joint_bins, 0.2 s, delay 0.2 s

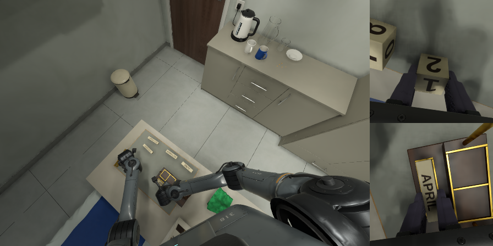R joints 13 0 -87 70 -7 -65 -113, 198 131 44, 18 9 -98, 46 -89 0, 21. L joints 6 5 -17 64 38 -86 118, 368 283 48, -26 22 -94, -65 -76 0, 45. Torso joints 662. Base. Camera 211 -23 989, 33 -15 -93, -41 -91 0

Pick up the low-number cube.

128 128 128 128 128 128 128 98 128 128 128 128 128 128 128 98 128 128 128 128
